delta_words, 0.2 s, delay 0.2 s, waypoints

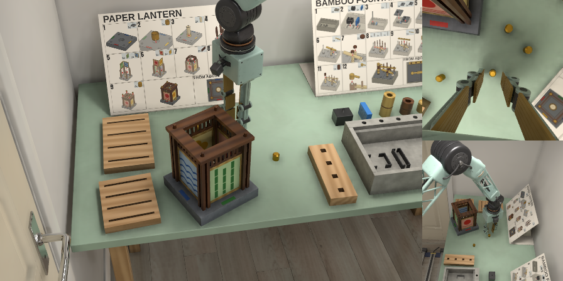R 61 953 1178, 0 100 0, -57 0 82, 43. Base. Camera 1019, -1 66 75, 100 1 0

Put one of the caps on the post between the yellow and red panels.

R down 30 tipaway 0 B500500500
